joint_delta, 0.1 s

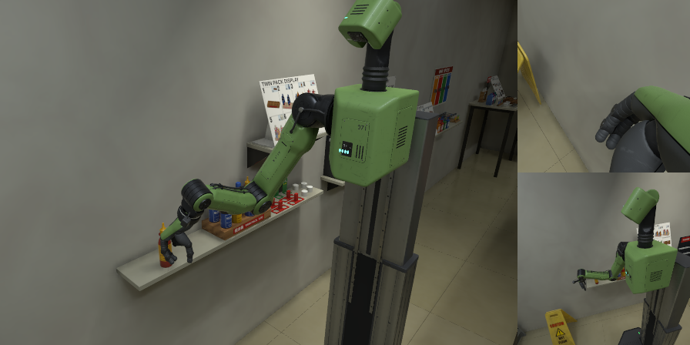R joints 11 25 108 -111 63, 449 -343 212, -14 16 -98, 38 -90 -20, 41, tips 15 19 124, 23 75 126, 7 75 125, -10 41 66. Torso joints 896. Base. Camera 1003 447 844, -70 -62 -36, -67 74 2

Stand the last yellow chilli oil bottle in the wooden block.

R507537447502529501t500500500m500501500r500500499 B500500500
